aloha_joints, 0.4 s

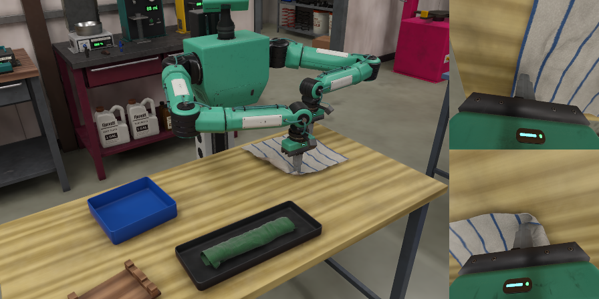R joints 84 20 -89 90 85 -88 69, 601 -26 14, 0 1 -100, 1 -100 -1, 0. L joints 79 47 -87 130 81 -91 83, 425 168 14, 1 0 -100, 2 -100 0, 0. Torso joints 513. Base. Camera 1521 -779 736, -78 40 -48, 47 88 -4
[1.387, 0.829, -1.524, 2.270, 1.407, -1.584, 1.453, 0.00, 1.473, 0.352, -1.562, 1.569, 1.478, -1.534, 1.212, 0.00, 0.513, 0.000, 0.000, 0.000]

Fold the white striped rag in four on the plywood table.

[1.386, 0.829, -1.525, 2.269, 1.406, -1.582, 1.452, 0.00, 1.469, 0.416, -1.551, 1.533, 1.477, -1.535, 1.112, 0.00, 0.513, 0.000, 0.000, 0.000]
